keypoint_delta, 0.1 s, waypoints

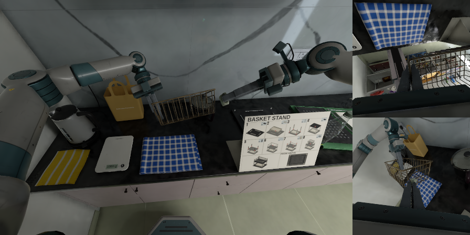R 189 296 385, -79 60 12, 57 64 51, 3. L -74 412 395, 38 69 -61, 92 -24 30, 5. Base. Head 0 46. Camera 1530, 0 72 69, 100 0 0

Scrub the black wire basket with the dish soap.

R489519505502504503497498499 L502499499496499497506497501 B500501500 E499500
